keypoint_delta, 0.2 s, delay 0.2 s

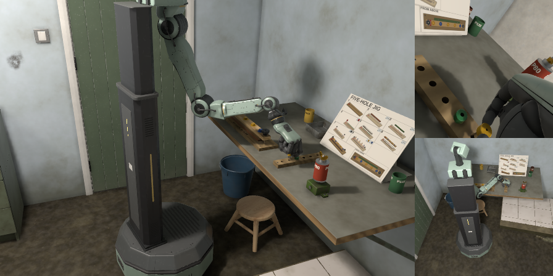R 403 809 1511, 2 100 -3, 63 -3 -78, 6, tips 22 37 128, 24 72 131, 8 54 76, -13 52 68. Base. Camera 854, 1 43 90, 100 -2 0

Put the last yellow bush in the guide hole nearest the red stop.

R484449544503499493498500506t501505498i501494496m500499501r500500500 B500500500
